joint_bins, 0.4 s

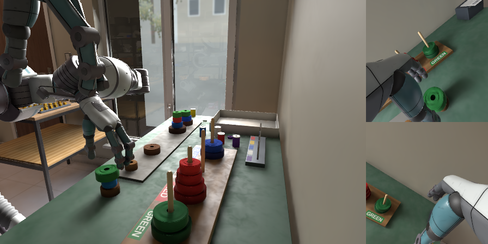R joints 136 46 -61 97 73 -101 45, 784 -230 1215, 0 0 -100, 100 0 0, 119, tips 21 -14 152, 30 130 154, 6 130 155. L joints 126 42 -78 128 61 -90 75, 646 29 961, 0 -1 -100, -99 16 -1, 97, tips 21 1 153, 30 -117 155, 5 -117 155. Torso joints 290. Base. Camera 1054 -468 1246, -32 90 -29, 94 33 -1

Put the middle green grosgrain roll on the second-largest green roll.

129 128 128 128 128 127 128 255 128 128 128 128 128 128 128 128 128 129 129 128 129 129 128 128 210 128 128 128 128 128 128 128 128 128 127 128 128 128
